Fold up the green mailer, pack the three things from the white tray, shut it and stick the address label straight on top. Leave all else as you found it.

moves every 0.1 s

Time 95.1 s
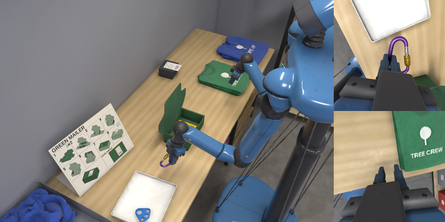C544 R607818650480593530548482586026e658800572 L511831497485598489442500582009e593798481

L509500539501530499500
L509500540501530500500
L511500547501529500500
L513501554500528500500
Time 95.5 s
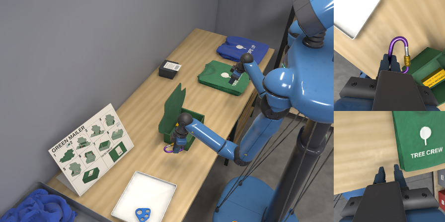C544 R607818649480593530548482586026e658800572 L517831519482598498490500600009e594798483

L513502560500527500500
L513503562501526500500
L513503560501524500500
L512502555501522500500
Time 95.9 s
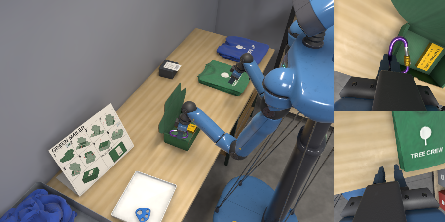C544 R607818650480593530548482586026e658800572 L522833546483598505529500596009e591796491

L509502544501518500500
L507501532501513500500
L504500517501507500500
hold
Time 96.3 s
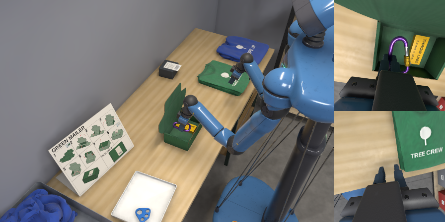C544 R607818650480593530548482586026e658800572 L525833558484598509545500589009e589795497

L500500500
hold
hold
hold
L495511502499500499500
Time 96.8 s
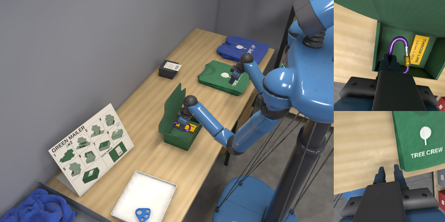C544 R607818650480593530548482586026e658800572 L525833558484598509545499589009e589795497

L491524504
L492532504
L496536502
L499536500
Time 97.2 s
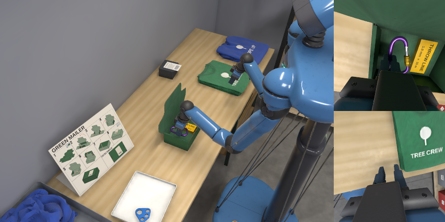C544 R607818650480593530548482586026e658800572 L522847559485599508545500589009e587794498

L500532500
L501524500
L501516500500501500514
L500509500
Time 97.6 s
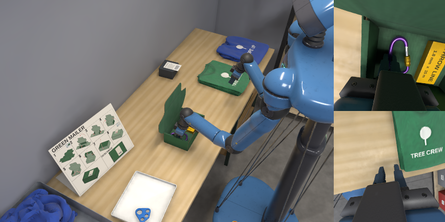C544 R607818650480593530548482586026e658800572 L522859559485599508545500589009e587794498

L500502500500500500500
hold
hold
L500500500
